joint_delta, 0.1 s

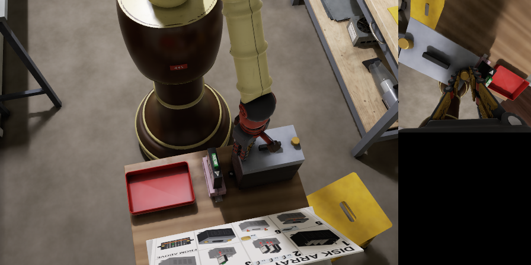R joints -17 29 25 96 -1 30 162, 566 158 217, -1 -1 -100, 58 -82 0, 23. Torso joints 364. Base. Camera 978 -26 1260, -42 5 -90, 15 99 -2

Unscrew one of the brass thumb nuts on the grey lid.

R500498502499506500186493 B500500500
